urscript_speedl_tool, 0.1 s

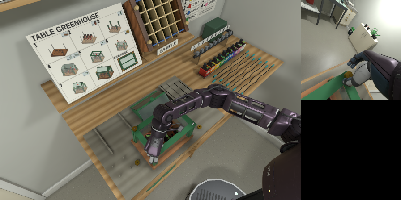R 36 750 275, 0 100 1, -36 1 -93, 36, tips 11 13 105, 20 61 105, 5 62 106, -8 34 52, -16 29 50. Base. Camera 926, 1 80 60, 100 -2 0

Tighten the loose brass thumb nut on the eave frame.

speedl(in_tool([0.017, 0.065, 0.007, 0.00, 0.00, 0.00]), a=5)
rq_move(184)
set_thumb([0.000, 0.000, 0.000])
set_index([0.000, 0.000, 0.000])
set_middle([0.000, 0.000, 0.000])
set_ring([0.000, 0.000, 0.000])
set_little([0.000, 0.000, 0.000])
set_base([0.000, 0.000, 0.00])
